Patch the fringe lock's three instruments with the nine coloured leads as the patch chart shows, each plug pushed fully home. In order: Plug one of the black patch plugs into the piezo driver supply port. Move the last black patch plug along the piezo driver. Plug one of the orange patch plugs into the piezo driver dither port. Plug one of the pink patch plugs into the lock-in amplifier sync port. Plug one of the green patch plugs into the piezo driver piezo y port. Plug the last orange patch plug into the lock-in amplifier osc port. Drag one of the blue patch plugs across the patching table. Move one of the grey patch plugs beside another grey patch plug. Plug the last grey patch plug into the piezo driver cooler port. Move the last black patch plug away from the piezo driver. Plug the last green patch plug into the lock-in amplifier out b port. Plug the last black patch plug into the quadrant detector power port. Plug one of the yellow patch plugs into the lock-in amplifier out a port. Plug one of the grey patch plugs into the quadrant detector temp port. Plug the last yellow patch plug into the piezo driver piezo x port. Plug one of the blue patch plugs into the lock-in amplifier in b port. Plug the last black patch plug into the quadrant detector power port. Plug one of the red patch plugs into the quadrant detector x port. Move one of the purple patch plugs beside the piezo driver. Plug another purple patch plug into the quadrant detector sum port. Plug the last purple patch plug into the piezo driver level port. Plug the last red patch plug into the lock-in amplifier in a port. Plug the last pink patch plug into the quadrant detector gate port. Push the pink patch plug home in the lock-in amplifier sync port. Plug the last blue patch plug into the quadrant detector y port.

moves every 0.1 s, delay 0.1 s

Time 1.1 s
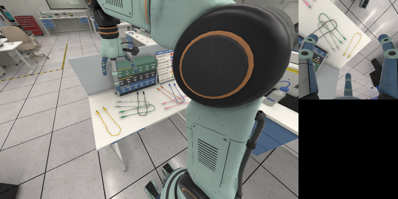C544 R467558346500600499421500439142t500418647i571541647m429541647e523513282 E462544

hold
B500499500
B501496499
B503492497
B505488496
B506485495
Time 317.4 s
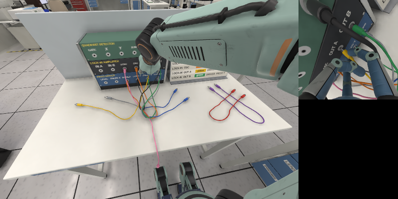C549 R498572363493575566508566425018t500529608i511501643m488502643e550509251 E491549

hold
hold
hold
hold
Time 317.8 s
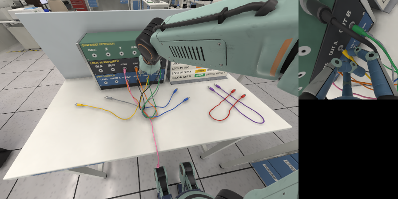C549 R498572363493575566508566425018t500529608i511501643m488502643e550509251 E491549

hold
hold
hold
Ri489499497m512499496
Ri482496489m518496489
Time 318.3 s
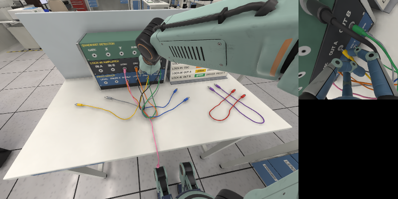C549 R498572363493575566508566425019t500529608i511501644m488502644e550509251 E491549

hold
Rm518494489
hold
Ri482496490m518496490
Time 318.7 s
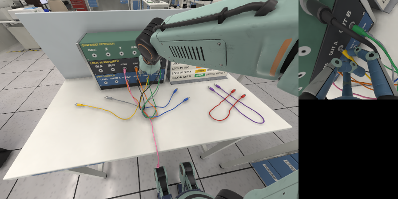C549 R498572363493575566508566425018t500529608i510501643m488501643e550509251 E491549

hold
hold
hold
hold
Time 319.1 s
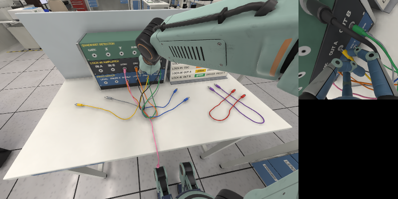C549 R498572363493575566508566425018t500529608i510501643m488501643e550509251 E491549

hold
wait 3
R500500502
hold
R499500505
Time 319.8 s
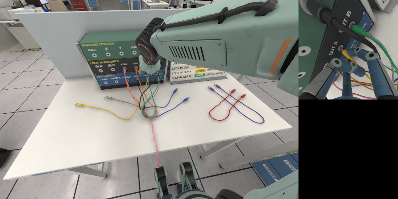C549 R498572363493575566508566425018t500529608i510501643m488501643e550509251 E491549

R499500508
R499500509
R498500510
R498501510
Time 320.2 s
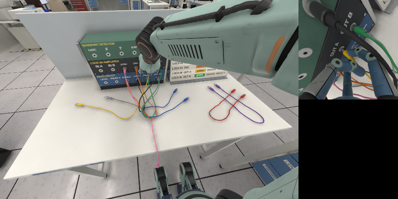C549 R498571364493575566508566425019t500529608i510503643m488504643e549509252 E491549

hold
R499501507
R499502507
hold
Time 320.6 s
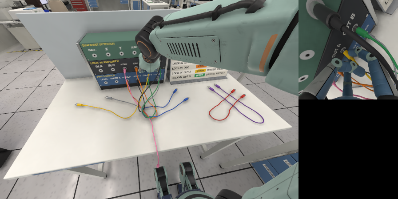C549 R497571365493575566508566425019t500529608i511503643m489504643e549509253 E491549

hold
hold
hold
Ri502502498m498502499
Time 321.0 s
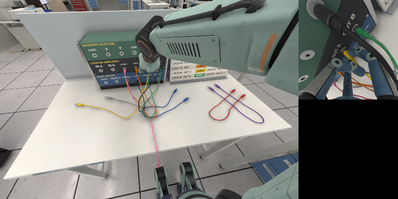C549 R497571365493575566508566425019t500529608i511503643m489504643e549509253 E491549

Ri507504499m493504499
Ri508504499m492504499
Ri508504498m492504498
Ri505504502m497503502
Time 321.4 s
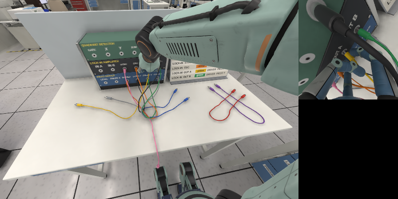C549 R497572366493575566508566425028t500529607i517506642m483507642e548509253 E491549

Ri500502503m502501503
Ri494500502m506498502
Ri494499502m505499502
Ri497500502m502500502
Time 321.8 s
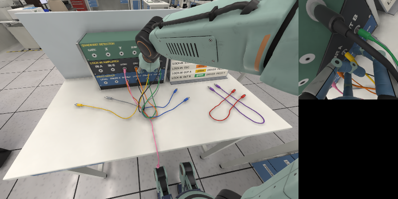C549 R497572366493575566508566425029t500529608i517509644m484508644e548509253 E491549

hold
hold
hold
R501496491
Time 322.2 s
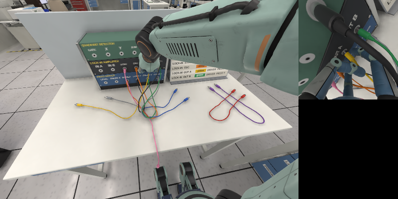C549 R497572366493575566508566425028t500529607i516509646m484509646e548509253 E491549

R502491481
R502488474
R501488473
R500488472499500500500
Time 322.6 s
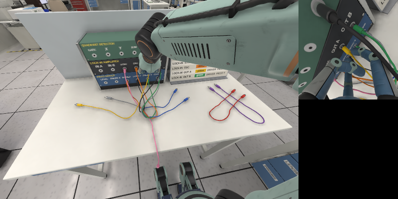C549 R498568358493575566508567426028t500529608i516509646m484509646e554508246 E491549

R499488472
R499489472
R500488473
R500488475
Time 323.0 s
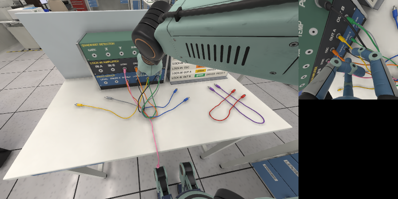C549 R498562344493575566508566426027t500529608i516509646m484509646e561507239 E491549

R500490480
R499495488
hold
hold
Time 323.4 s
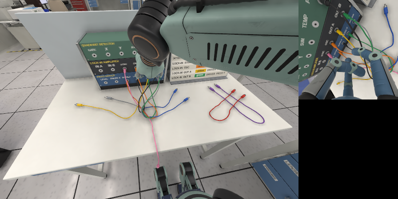C549 R497559339493575566508566425028t500529608i516509646m484509646e565508237 E491549

hold
R494500498505496500500
R486501496511491501500
R477501493517485503500
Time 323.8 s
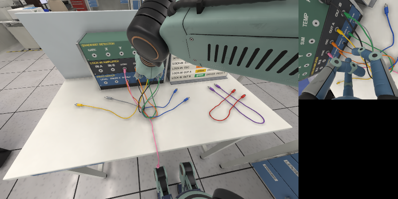C549 R496559338490571569511570429027t500529608i516509646m484509646e567508236 E491549

R471502491520481504500
R469502490520479504500
R470502491517479505500
R475502492513482505500
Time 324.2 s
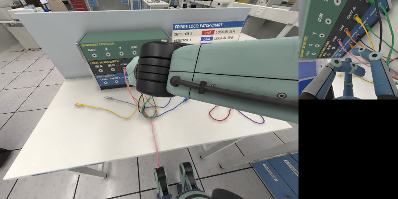C549 R483559335466549580522587456028t500529608i516509646m484509646e572508233 E491549

R478503493510484504500
R473504494505480500500
R467506494501475497500
R474506497500480496500
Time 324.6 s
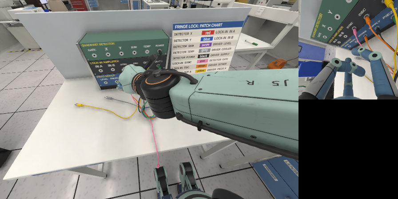C549 R470560332443539572530592474027t500529608i516509646m484509646e568508234 E491549

R487509499499488496500
R493508500498491496500
R492508501498492497500
R491506501499492498500
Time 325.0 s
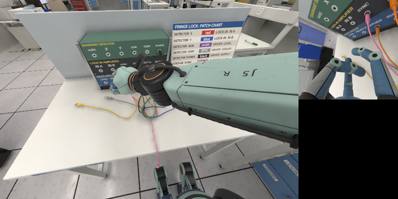C549 R464565331433545559540589478027t500529608i516509646m484509646e564507236 E491549

R491507501499492498500
R491508501499492498500
R491508501499492497500
R491508501498492496500
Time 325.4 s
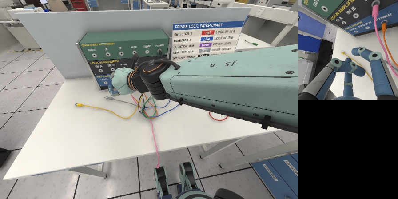C549 R460568331428548550545587482027t500529608i516509646m484509646e559507240 E491549

R488512502496490493500
R484517503494487488500
R483519503494487484500
R485518503495489482500
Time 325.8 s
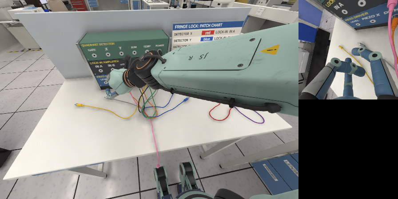C549 R454574331429561535560579485027t500529608i516509646m484509646e552508249 E491549

R486517502496491482500
R487515502497492484500
R491509502498495490500
R497503501
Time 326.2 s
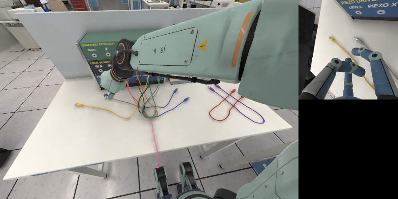C549 R449582332442578522579561490027t500529608i516509646m484509646e544511258 E491549

hold
hold
R502509505
R503517510
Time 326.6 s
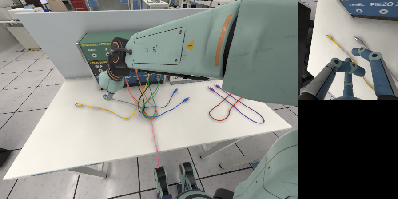C549 R448582332443579522579560491027t500529608i516509646m484509646e543511258 E491549

R504521513
R504519512501500500500
R503512507
hold
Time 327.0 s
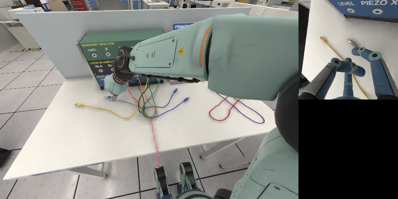C549 R450590337443579522579560491027t500529608i516509646m484509646e541513262 E491549

hold
hold
R495507504498502501500
R490513508497504501500
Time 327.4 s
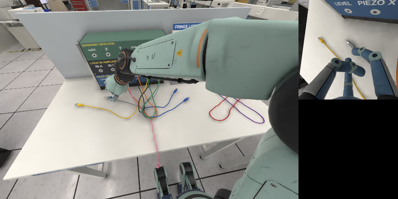C549 R450591338443579522579560491027t500529608i516509646m484509646e540513263 E491549

R488518510496505501500
R489520508496504501500
R493519505498503501500
R497515503
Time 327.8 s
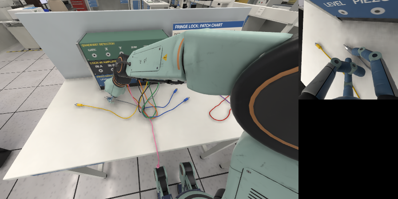C549 R445599341443579521578560482027t500529608i516509646m484509646e535516268 E491549

R499508501
Ri500500501m500502502
Ri500502502m499506503
Ri500504503m500508504
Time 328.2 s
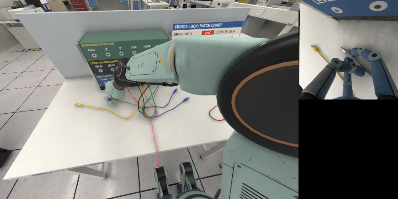C549 R445601342443579522577561482024t500529608i515507646m486505645e534517269 E491549

Ri500505503m499511504
Ri501507503m498514504
Ri501508502m496516503
R500500499
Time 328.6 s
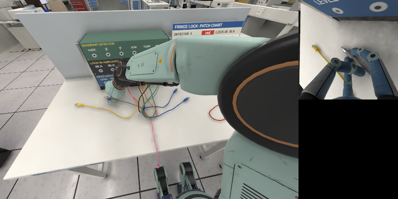C549 R445601342442579522577561482024t500529608i514508647m487507647e534517269 E491549

R502493499
R507486495i501498498m498499499
R512481490m497491498
R513481488500499500500i500495498m499489497
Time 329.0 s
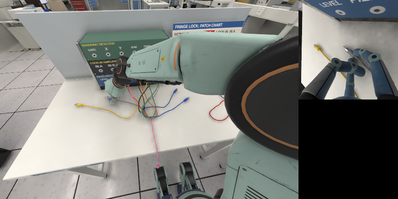C549 R447596340443579522577561482030t500529608i515512648m484515648e538514265 E491549

R509489491m501496499
R504497497m502501500
hold
hold
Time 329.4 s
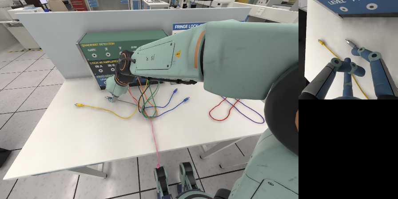C549 R450592337442579521577561482026t500529608i515509646m485508646e540513262 E491549

R502497498
R504494496
R504495497
hold
